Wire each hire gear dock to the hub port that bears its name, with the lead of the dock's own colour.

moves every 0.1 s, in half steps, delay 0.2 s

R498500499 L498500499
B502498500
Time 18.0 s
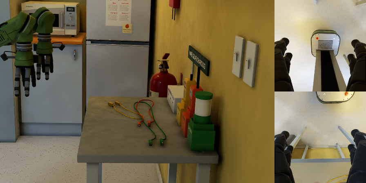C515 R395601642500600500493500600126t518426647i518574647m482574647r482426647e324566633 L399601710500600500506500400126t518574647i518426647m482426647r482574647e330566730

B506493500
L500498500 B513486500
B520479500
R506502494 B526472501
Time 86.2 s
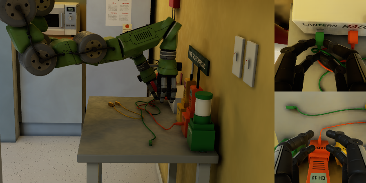C515 R531600619500600500485500599024t519480646i518520646m482520646r482480646e463549585 L531626725550586505508501400010t518511645i518485646m482495646r482504646e436570679

L501498498
hold
hold
hold
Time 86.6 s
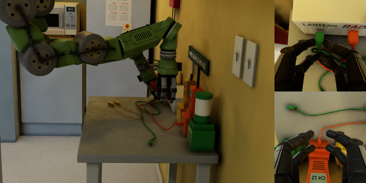C515 R531600619500600500485500599024t519480646i518520646m482520646r482480646e463549585 L531626725551586505508501400010t518511645i518484646m482495646r482504646e436570679

hold
hold
Lt501463473m500551448
hold
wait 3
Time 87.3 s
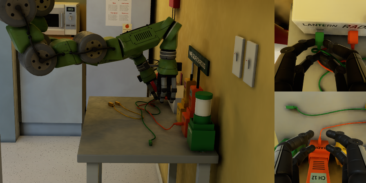C515 R531600619500600500485500599024t519480646i518520646m482520646r482480646e463549585 L531626725551586505508501400010t518511645i518484646m482495646r482504646e436570679

L504498499
L509498499
L513496500
L516494501
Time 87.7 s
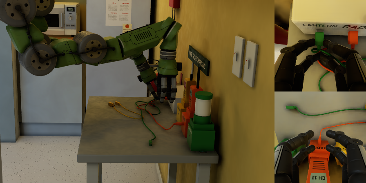C515 R531600619500600500485500599024t519480646i518520646m482520646r482480646e463549585 L532627725550586505508501400010t518511645i518484646m482495646r482504646e436570679

L516496501
L515496500
hold
hold
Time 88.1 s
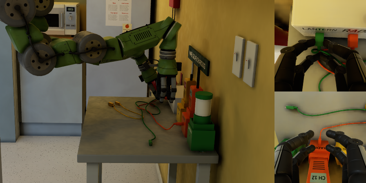C515 R530600619500600500485500599024t519480646i518520646m482520646r482480646e463549585 L533626725550586505508501400010t517511645i518484646m482495646r482504646e438569680

hold
L506498500
L503498499
L498498499500500500500
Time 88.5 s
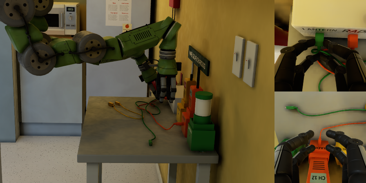C515 R530600619500600500485500599024t519480646i518520646m482520646r482480646e463549585 L533626725550586505508501400010t517511645i518484646m482495646r482503646e438569680

L494498498
hold
hold
hold
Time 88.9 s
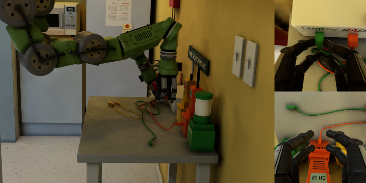C515 R531600619500600500486500599024t519480646i518520646m482520646r482480646e463549585 L533626725550586505508501400010t518511645i518484646m482495646r482503646e437569679

R496498492503506499500t500498500i500502500m500502500r500498500 Lt501467476i500550460m500547455r500453454
R498500487505516497500 Lt500484491i500531483m500526481r500475481
R498502479510528495500 Lt500508500i500501498m500492498r500510498
R500502473515540492500 Lt500516502i500488500m500478500r500524500
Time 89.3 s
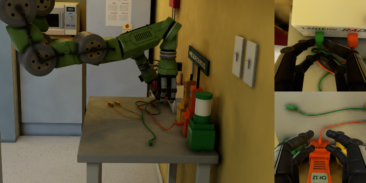C515 R531600619500600501488499599026t519479646i518521646m482521646r482479646e462549584 L533626725550586505508501400010t518511645i518484646m482495646r482504646e437569679

R498502466521550494500 L495494496t500517502i500486501
R498502460525558495500 L491488495t500512502i500486501m500481502
R499504458528562496500 L487478496502502501500t500503501i500495501m500486502
R498504460528562496500 L482472490504506501500t500499500m500490501
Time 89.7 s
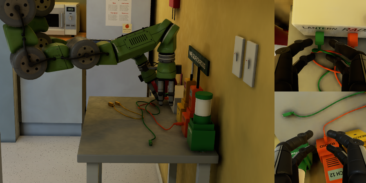C515 R531601613508599514524485596028t519478646i518522646m482522646r482478646e456554576 L532625725550586504508500400040t518529647i518472647m482478646r482525646e436569679

R498504460530560499500 L477466474511520504500i500502500m500499500
R496504459530558503500 L473466454519536506500m500503500
R494504458534558506500 L476468430531556510500
R494504458536558507500 L478474411538572512500m500502500
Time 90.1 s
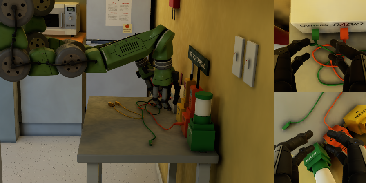C515 R532602605517594529561467572028t519478646i518522646m482522646r482478646e448559568 L528619720549587504495508400040t518528647i518472647m482470647r482527646e432569676

R494506458537556510500 L479482399541584515500
R494506458536556511500 L481484395541590515500
R494504460538554514500 L482486391541594515500
R491504462539552515500 L482488391539594515500
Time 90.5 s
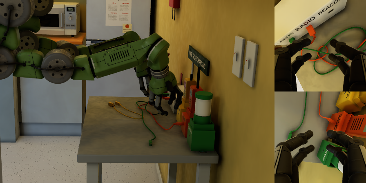C515 R531603597526586543586459531028t519478646i518522646m482522646r482478646e439562561 L524615701543590504442531425039t518528647i518472647m482472647r482528646e427570668

R492504460541550517500 L482490391537596516500
R490508459542548520500 L483490394535596515500
R489506461544546520500 L486492393535598515500
R489506461545544523500 L486494393533598515500
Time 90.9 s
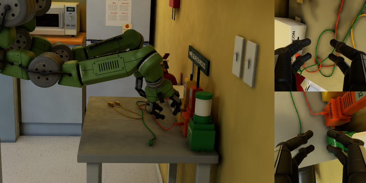C515 R530603589534576556594468487028t519478646i518522646m482522646r482478646e432564557 L521613679535593503407535487039t518528647i518472647m482472647r482528646e424570661

R489506461545542525500 L488496393529596515500
R487506460547540525500 L488496393527596515500
R485506462548538528500 L489498394525598514500
R485504462549536530500 L489500396523598514500
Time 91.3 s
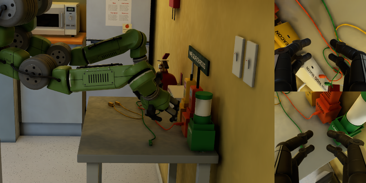C515 R528604581540562567587495452028t519478646i518522646m482522646r482478646e427565555 L518612657527596503420521557039t518528647i518472647m482472647r482528646e426570656

R485506462549534532500 L493502395520600515500
R485508462549530532500 L493502395519600514500
R485508462550528533500 L495504396517600514500
R483506461552526533500 L495504396515600513500
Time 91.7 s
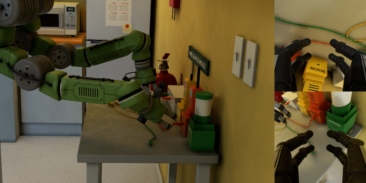C515 R526605574545547576570534437028t519478646i518522646m482522646r482478646e426565553 L517613635519598502476502597039t518528647i518472647m482472647r482528646e431569650

R480504462552524535500 L495506396513600512500
R480506462554522536500 L497506396509600511500
R480506462553518538500 L498508399507600511500
R478506464553514538500 L500510399507600511500
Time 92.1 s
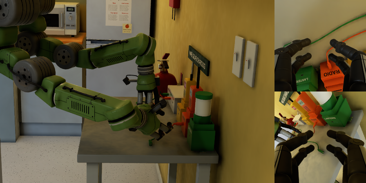C515 R523606566549532581549567444028t519478646i518522646m482522646r482478646e426565550 L516614616512599502538494592039t518528647i518472647m482472647r482528646e437567644

R478504464553510538500 L500512401505598510500
R478506464553508538500 L500514406503594511500
R479504468548506534500 L501516423499578508500
R481504473541504530500 L502516440498560506500
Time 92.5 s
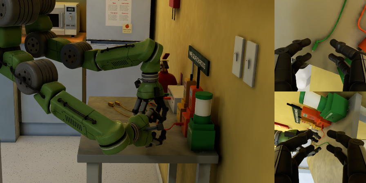C515 R519607557551512585518595476028t519478646i518522646m482522646r482478646e430566544 L517617593503600501593497538039t518528647i518472647m482472647r482528646e448564631

R485502483529502522500 L500514466499536502500
R488500490519502514500e507500492 L498510485500518500500e508510488
R492498498510500507500 L497506497498506499500
R497498501504500501500
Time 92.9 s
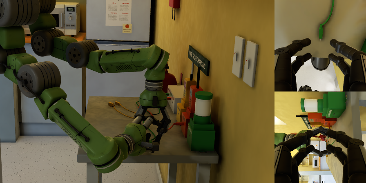C515 R516608553552502585502600497028t519478646i518522646m482522646r482478646e432567541 L518620584500600501600500509039t518528647i518472647m482472647r482528646e452562625

hold
hold
R497498501
hold
R496498505 L499498504
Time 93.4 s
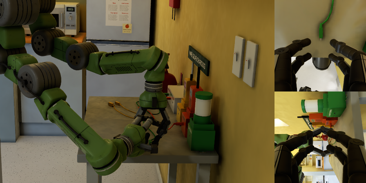C515 R516608552552500585500600500028t519478646i518522646m482522646r482478646e432567540 L517621583500600500600500507039t518528647i518472647m482472647r482528646e452564625

L498498506
hold
hold
hold
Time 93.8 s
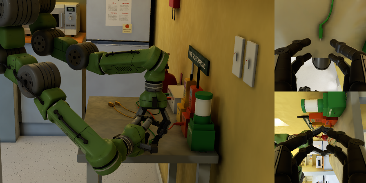C515 R516608553552500585500600500028t519478646i518522646m482522646r482478646e432567541 L517621584500600500600500507039t518528647i518472647m482472647r482528646e452564625

L499504502t500497500i500503500m500503500r500498500
L500514500t500495500i500505500m500505500r500496500
L500526500500498500500t500495500i500505500m500505500r500496500
L498534499t500495500i500505500m500505500r500496500
L497536501500498500500t500495500i500505500m500505500r500496500
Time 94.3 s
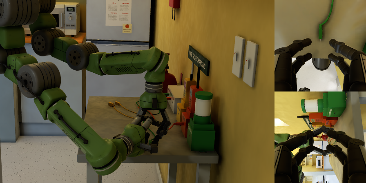C515 R516608553552500585500600500028t519478646i518522646m482522646r482478646e432567541 L518623584500600500600500507032t518524647i518475647m482475647r482525646e453565625

L497534501t500495500i500505500m500505500r500496500
L497526501t500495500i500505500m500505500r500496500
L497516501t500495500i500505500m500505500r500496500
L497506501t500495500i500505500m500505500r500496500
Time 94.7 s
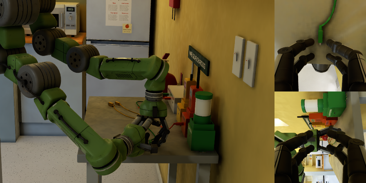C515 R516608553552500585500600500028t519478646i518522646m482522646r482478646e432567541 L518630583500600500600500509021t518518647i518481647m482481647r482521646e453567625

L497502501500498500500t500495500i500505500m500505500r500496500
Lt500495500i500505500m500505500r500496500
L499502504500498500500t500495500i500505500m500505500r500496500
Lt501500500i500501500m500505500r500496501
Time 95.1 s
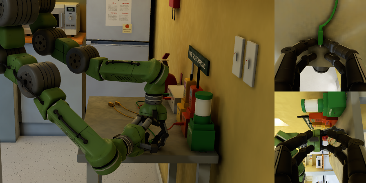C515 R516608553552500585500600500028t519478646i518522646m482522646r482478646e432567541 L518631583500600500600500509009t518512647i518487647m482486647r482516646e453567625

Lm500505500r500496501
Lt500501499m500505500r500495500
Lm500505500r500494500
Lr500494500
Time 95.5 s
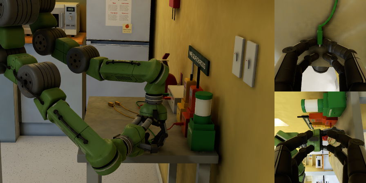C515 R516608553552500585500600500028t519478646i518522646m482522646r482478646e432567541 L518631583500600500600500510009t519511647i518487647m482492647r482512647e453567625

Lm500501500r500497500
Lt500487494i500520491m500519490r500482490
Lt500475486i500536478m500535475r500466476
Lt500467478i500545465m500543462r500457463
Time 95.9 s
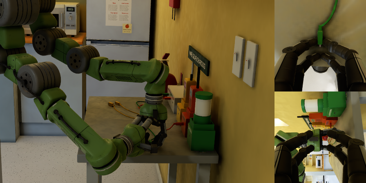C515 R516608553552500585500600500028t519478646i518522646m482522646r482478646e432567541 L518631583500600500600500510008t518511646i518487647m482494647r482508647e453567625

Li500543466m500542463r500458465
Lt500469480i500543467m500542464r500459466
R497498503 L497498501t500470480
R496500507e497506503 L497492501
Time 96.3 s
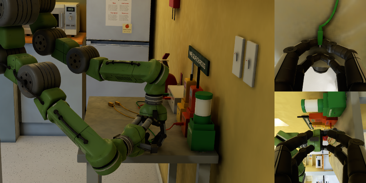C515 R516608553552500585500600500028t519478646i518522646m482522646r482478646e432567541 L518632583500600500600500510003t518509645i518490646m482497645r482506645e453567625

R493500510e492510506 L497484501500498500500
R489502515e488514513 L499470502498492499500
R487500521e484516518 L504458501498480499500
R483504526e478518522 L510450501500462500500
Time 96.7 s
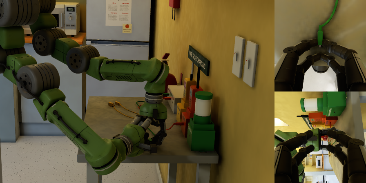C515 R515608554552500585500600500028t519478646i518522646m482522646r482478646e431568542 L518630583500600500599500511003t518509645i518490646m482497645r482506645e453567625

R480506529e475520526 L515446500500444500500
R480506531e474518523 L523448501500426500500e512472495
R480506531e474518523 L527452500500412500500e526458489
R482506532 L528458498502404501500
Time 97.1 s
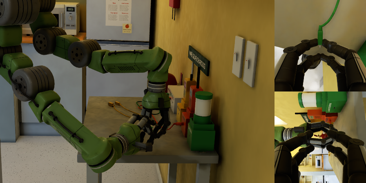C515 R512609560552500585500600500028t519478646i518522646m482522646r482478646e425572547 L521619583500600499588500548003t518509645i518490646m482497645r482506645e455560624

R483504533 L528460496500402500500
R490504537 L525472500500408500500
R499502542 L523476499500416500500
R509502545 L516484501500434500500e519476493
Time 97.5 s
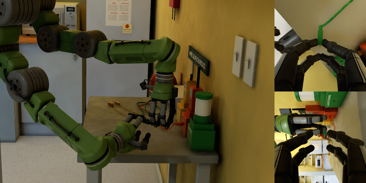C515 R509611566552500585500600500028t519478646i518522646m482522646r482478646e420573552 L528611583500600500539500592003t518509645i518490646m482497645r482506645e461550622

R514500542 L512488502501454498500e514492496
R515498532e499504504 L506494502501474498500e507502498
R510498522e506494500 L502496501
R505498512e505494497 L497496501498498499500
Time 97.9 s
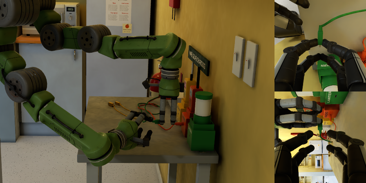C515 R512611574552500585500600500028t519478646i518522646m482522646r482478646e419574554 L531609583500600501504499600003t518509645i518490646m482497645r482506645e464547621

Re503498497 L497496501
hold
L497498501500500500500
hold
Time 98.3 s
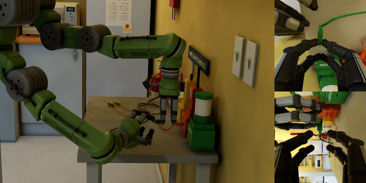C515 R512611576552500585500600500028t519478646i518522646m482522646r482478646e419574554 L531609582500600500503500600003t518509645i518490646m482497645r482506645e464547622

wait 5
R498498506t500503500i500497500m500497500r500503500
R501498511501500498500t500508497i500488496m500488496r500512496
R507498519t500501500i500498500m500499500r500502500
R511498524501500496500t500507498i500489497m500489497r500511497
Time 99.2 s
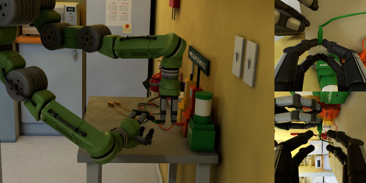C515 R513611577552500585500600500021t519481646i518518646m482518646r482482646e419574554 L531609582500600500503500600003t518509645i518490646m482497645r482506645e464547621

R514498528t500516494i500478490m500478490r500522490
R514498528t500498501i500504501m500504501r500496501
R510498522499500497500i500511504m500511504r500489504
R505498516
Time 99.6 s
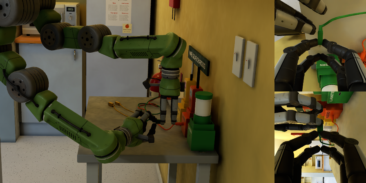C515 R515611581552498585502600501000t519492642i518504641m482506642r482494642e420574554 L531609582500600500503500600003t518509645i518490646m482497645r482506645e464547621

R503498511i500513505r500494502
Ri500512505
Ri500513505
Ri500513505
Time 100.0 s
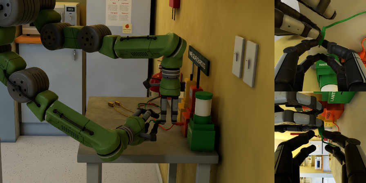C515 R517611583552498585503600500016t519481646i518513644m482518646r482482646e420575554 L531609583500600500503500600003t516509645i518490646m482497645r482506645e464547622

Ri500501500
Ri500496499
L499498504
Ri500497499
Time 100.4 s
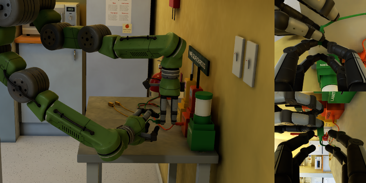C515 R517611584552498585503600500025t519481646i518522648m482518646r482481647e421575554 L531609582500600500503500600003t518509645i518490646m482497645r482506645e464547621

Rt500504500i500493499m500496500r500505500
hold
Rt500504500m500495500r500505500
Rt500504500i500495500m500495500r500505500
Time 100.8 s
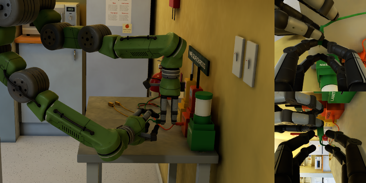C515 R517611584552498585503600500016t519484646i518516647m482516646r482484647e421575554 L531609582500600500503500600003t518509645i518490646m482497645r482506645e464547621

Rt500504500i500499500m500495500r500505500
Rt500504500i500501500m500495500r500505500
Rt500499500m500495500r500505500 Li499544467
Rm500495500r500505500 Li499544467
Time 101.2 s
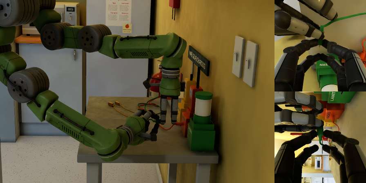C515 R517611584552498585503600500012t519487647i518515647m482511647r482490647e421575554 L531609582500600500503500600003t518509645i518490646m482497645r482506645e464546621

Rm500495500r500505500 Li499544467
Rt500510497i500487495m500489495r500511495 Li499544467
Rt500526487i500465480m500468478r500532478 Li499544467
Rt500538474i500451460m500454457r500546456 Li499544467
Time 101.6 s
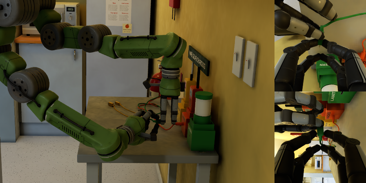C515 R517611584552498585503600500011t519487646i518514646m482506647r482494647e421575554 L531609582500600500503500600003t518509645i518490646m482497645r482506645e464547621

Rt500539470i500448454m500452452r500548451 Li499544467
Lt501484491i499525486m500524485r500476486
L497496501t499500500i500501500m500501500r500499500
Rt499537472r500547453 L497494501t500501500i500499500m500499500r500501500
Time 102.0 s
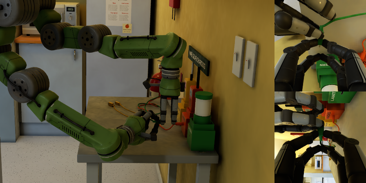C515 R517611584552498585503600500007t519491645i518513646m482504645r482496645e421575554 L531609582500600500503500600003t518509645i518490646m482496645r482506645e464547621

Lt500501500i500499500m500499500r500501500
L499494504t500501499i500499499m500499499r500501499
L499492502t500502499i500499499m500498499r500502499
R497498501 L501484503t500509500i500492500m500488500r500510500
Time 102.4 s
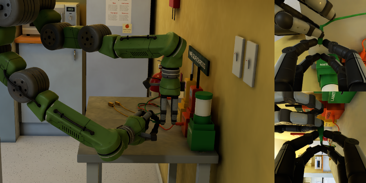C515 R517611584552498585503600500007t518491645i518513646m482504645r482496645e421575554 L531608582500600500503500600009t518511645i518487646m482494646r482508646e464546621

L506474502t500509501i500492500m500487501r500510501
L508470502t501505501i500495500r500509501
L506472502t501501501i500499500
L502482501
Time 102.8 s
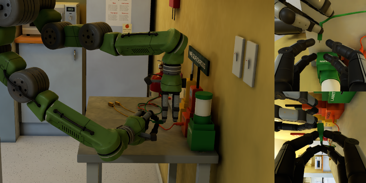C515 R517611584552498585503600500007t518491645i518513646m482504645r482496645e421575554 L533604582500600500503500600024t518520646i518480646m482482646r482518646e465543621

L499490502m500499500
hold
hold
hold
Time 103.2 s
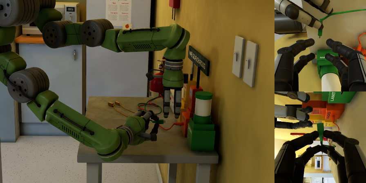C515 R517611584552498585503600500007t518491645i518513646m482504645r482496645e421575554 L533602582500600500503500600023t519519646i518480646m482480647r482520646e466541621

L496496513
L496494526
R499498502498500499500 L494492546
R503500503494498500500 L490490566
R511500504483494501500 L484488583e479528548
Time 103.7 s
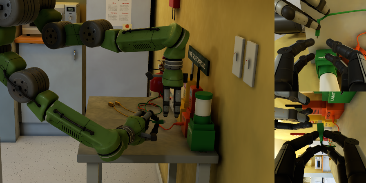C515 R517611583552498585503600500007t518491645i518513646m482504645r482496645e421575554 L533601585500600500503500600023t519519646i518480646m482480647r482520646e464543624

R521502507470492501500 L481488595
R531504508456490501500 L477492600
R539506510442488503500 L474494601
R541508511434488509500e527482502 L471498600
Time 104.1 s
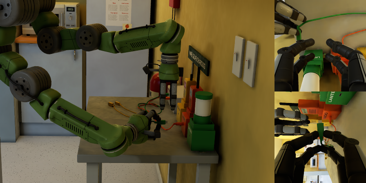C515 R519612584549508587503599489007t518491645i518513646m482504645r482496645e423573554 L530599600501600500503500600023t519519646i518480646m482480647r482520646e460548632

R540508513432492510500 L467500597
R538512514430498509500 L469504585
R534514513428500509500 L471502571
R525518512429504507500 L478504550
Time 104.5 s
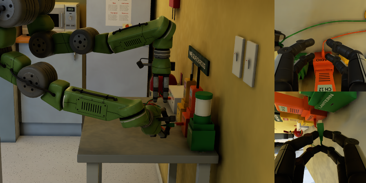C515 R529615587540551576501583444007t518491645i518513646m482504645r482496645e429568555 L524599622501600499503501600023t519519646i518480646m482480647r482520646e450553644

R519518512430504503500 L485502533
R511522512431504499500
R503522511432504495500 L496500505
R497522510438502491500
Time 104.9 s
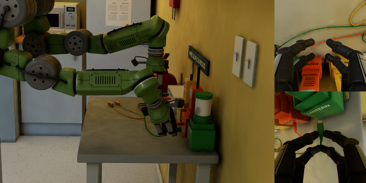C515 R534620588539582542498546411007t518491645i518513646m482504645r482496645e432564560 L520600632500600500503500600023t519519646i518480646m482480647r482520646e446555648

R495520509449500490500
R496518505463498492500
R501510503475498494500 L498498499
R504504501
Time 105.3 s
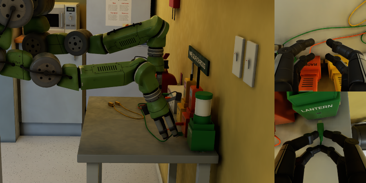C515 R534625590545589506499508400007t518491645i518513646m482504645r482496645e432565565 L520600632500600500503500600023t519519646i518480646m482480647r482520646e446555647

R506502500496500499500
hold
hold
hold
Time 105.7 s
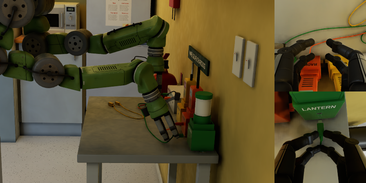C515 R536626590547588500500500400007t518491645i518513646m482504645r482496645e433566566 L520600632500600500503500600023t519519646i518480646m482480647r482520646e446554647

hold
hold
R498498499
hold
L498500499
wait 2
